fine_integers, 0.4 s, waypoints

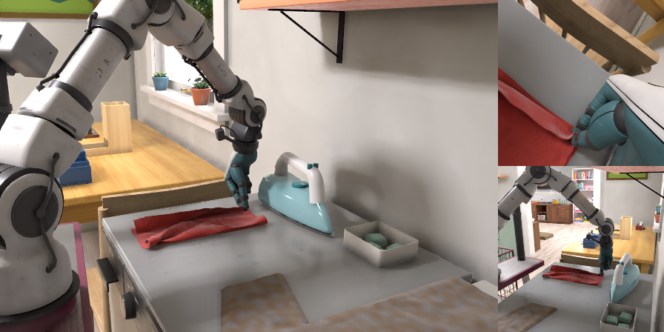R 760 204 869, 7 -50 -87, -11 86 -50, 0, tips 13 40 125, 18 51 125, 7 45 63, -10 43 56. Camera 358 -849 1288, 35 89 -27, 93 -37 1
75965,20426,86869,-1888,29931,-8037,0,1314,3987,12530,1773,5094,12545,672,4487,6259,-1010,4286,5568

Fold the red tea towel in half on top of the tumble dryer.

75939,20197,86726,-1907,29889,-8243,0,1547,5224,12168,1830,4199,12192,673,4463,6320,-1008,4272,5591
